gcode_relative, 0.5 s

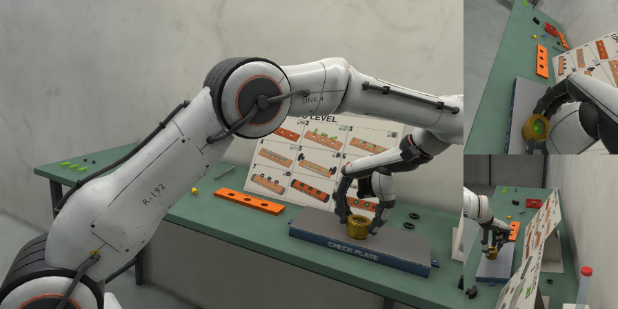R 672 -79 869, 0 -1 -100, 3 100 -1, 44, tips 22 33 177, 34 99 178, 8 99 178, -15 61 80, -31 60 72. Base. Camera 13 -413 1205, 60 75 -28, 79 -62 5

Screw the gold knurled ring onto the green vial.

G91 G1 X0.1 Y0.0 Z-3.9 A0.0 B0.1 C-2.5 S29.6
